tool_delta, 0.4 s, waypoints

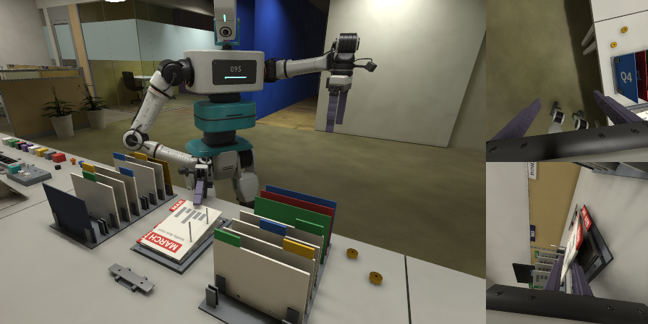R -148 459 734, 5 15 -99, -7 99 14, 19. L 326 211 878, 0 100 0, -53 0 -85, 128. Base. Camera 512, 0 38 93, 100 -1 0

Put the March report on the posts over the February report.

R503499474500500500499 L500500500 B500500500
